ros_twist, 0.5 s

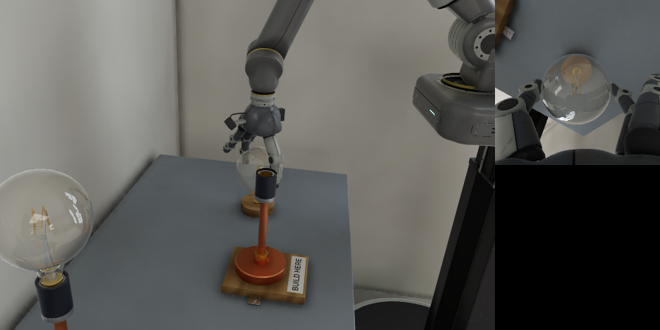R 538 -13 126, 0 -1 -100, 54 -84 1, 118, tips 0 -74 176, 30 122 160, 0 68 178, -30 124 157. Base. Camera 542 1070 656, 2 -90 -44, -100 -4 4

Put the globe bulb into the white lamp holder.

twist: {linear: {x: 0.000, y: 0.000, z: 0.022}, angular: {x: 0.00, y: 0.00, z: 0.00}}
gripper: {position: 0.101}
thumb: {thumb_x: 0.000, thumb_y: 0.015, thumb_z: 0.002}
index: {index_x: 0.000, index_y: -0.029, index_z: 0.022}
middle: {middle_x: 0.000, middle_y: -0.025, middle_z: 0.000}
ring: {ring_x: 0.000, ring_y: -0.024, ring_z: 0.019}
cmd_vel: {linear: {x: 0.000, y: 0.000}, angular: {z: 0.000}}
